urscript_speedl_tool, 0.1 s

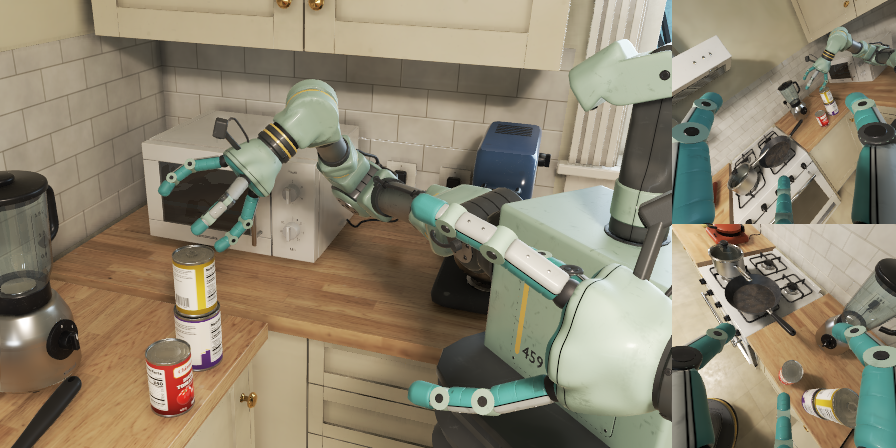R -197 396 910, -70 61 -36, -26 26 93, 119, tips 0 -68 147, 59 33 147, -59 33 147. L 99 239 431, -69 7 72, 72 1 69, 142, tips 0 82 147, 71 -41 147, -71 -41 147. Camera 761, 1 40 92, 100 -2 0

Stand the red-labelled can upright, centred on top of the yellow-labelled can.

speedl(in_tool([-0.122, 0.100, 0.171, -0.41, -0.49, -0.10]), a=5) # right
rq_move(39) # right
set_thumb([0.000, 0.000, 0.000]) # right
set_index([0.000, 0.000, 0.000]) # right
set_middle([0.000, 0.000, 0.000]) # right
speedl(in_tool([0.000, 0.000, 0.000, 0.00, 0.00, 0.00]), a=5) # left
rq_move(0) # left
set_thumb([0.000, 0.000, 0.000]) # left
set_index([0.000, 0.000, 0.000]) # left
set_middle([0.000, 0.000, 0.000]) # left
